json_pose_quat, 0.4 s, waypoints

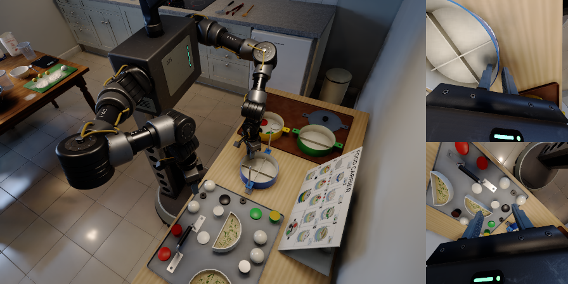R 358 -374 269, 0 0 -100, -72 70 0, 62. L 461 -12 61, 1 0 -100, -73 68 0, 22. Base. Camera 669 -748 1013, -33 58 -75, 91 42 -7
{"right": {"position": [0.358, -0.374, 0.269], "rotation": [0.001, 0.390, -0.921, -0.001], "gripper": 0.062}, "left": {"position": [0.461, -0.012, 0.061], "rotation": [0.003, -0.398, 0.917, 0.000], "gripper": 0.022}, "base": [0.000, 0.000, 0.000]}

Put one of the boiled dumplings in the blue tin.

{"right": {"position": [0.324, -0.358, 0.107], "rotation": [-0.001, 0.390, -0.921, 0.002]}, "left": {"position": [0.449, 0.072, 0.190], "rotation": [0.001, -0.453, 0.891, 0.000]}}
